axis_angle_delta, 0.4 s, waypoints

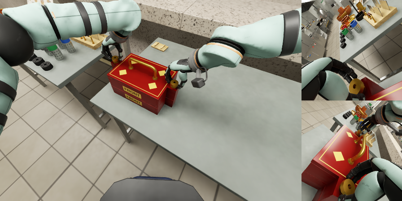R 505 -70 140, 0 0 -100, 68 73 0, 32, tips 12 17 104, 20 61 105, 5 62 105. L 644 179 140, 0 0 -100, -24 -97 0, 32, tips 13 -18 104, 20 -62 105, 6 -62 105. Base. Camera 204 2 472, 55 3 -83, 4 -100 -1

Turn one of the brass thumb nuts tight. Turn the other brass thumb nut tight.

right position: 0.0 0.0 -0.1; rotation: -0.01 0.04 -1.00 2.6; gripper: 2.3; thumb: 0.0 0.5 0.0; index: 0.0 -0.5 0.0; middle: 0.0 -0.4 0.0
left position: 0.0 0.1 0.1; rotation: 0.00 0.28 -0.96 2.2; gripper: 2.3; thumb: 0.0 -0.4 0.0; index: 0.0 0.5 0.0; middle: 0.0 0.4 0.0
base: 0.0 0.0 0.0
